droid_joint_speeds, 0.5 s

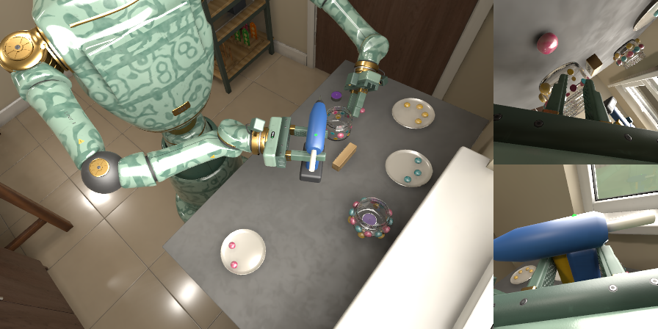R joints 73 6 -95 84 -22 -45 -65, 568 175 1035, 73 69 0, 69 -73 1, 51. L joints 17 66 -34 71 -54 66 2, 450 418 843, 44 -75 -50, 70 -5 71, 24. Torso joints 342. Base. Camera 852 -113 1625, -50 19 -84, 57 81 -16

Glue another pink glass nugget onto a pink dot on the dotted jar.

[0.00, 0.00, 0.00, 0.00, 0.00, 0.00, 0.00, 0.55, 0.02, -0.01, -0.01, -0.05, -0.01, 0.05, -0.03, 0.78, 0.000, 0.000, 0.000, 0.000]
